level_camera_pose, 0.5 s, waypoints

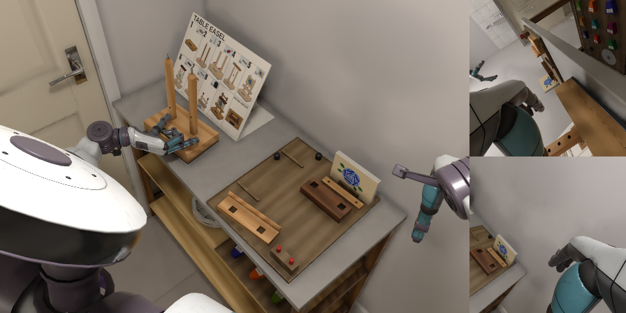R 381 707 474, 0 100 0, 52 0 86, 119, tips 21 -14 152, 30 130 154, 6 130 155. L -182 1022 993, 71 5 70, -70 -4 71, 85, tips 21 13 152, 22 -129 153, 8 -54 96. Base. Camera 1129, 0 76 65, 100 0 0
R595677369500600500552500586119t500500500i500500500m500500500 L455756498571505570430496571085t500500500i500500500m500500500 B500500500

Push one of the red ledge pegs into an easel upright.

L460752491577511562438490578062t500482501i499514502m500500497
